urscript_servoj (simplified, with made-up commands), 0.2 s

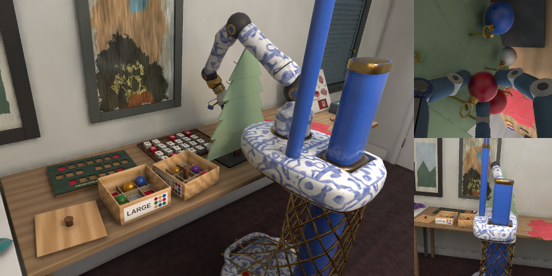R joints -21 48 -22 100 -2 71 44, 393 -41 187, -57 -31 -76, 66 -72 -21, 32, tips 0 -24 147, 21 12 146, -21 12 147. Torso joints 595. Base. Camera -538 944 707, 69 -59 -43, -63 -78 6
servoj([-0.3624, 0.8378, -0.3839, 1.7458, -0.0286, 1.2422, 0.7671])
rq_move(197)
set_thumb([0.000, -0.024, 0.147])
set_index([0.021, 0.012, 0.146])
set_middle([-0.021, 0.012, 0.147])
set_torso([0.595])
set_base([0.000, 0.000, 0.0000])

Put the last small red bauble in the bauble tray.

servoj([-0.3763, 0.8458, -0.3598, 1.6654, 0.0022, 1.2850, 0.7815])
rq_move(224)
set_thumb([0.000, -0.015, 0.143])
set_index([0.010, 0.006, 0.141])
set_middle([-0.010, 0.005, 0.142])
set_base([0.000, 0.000, 0.0001])
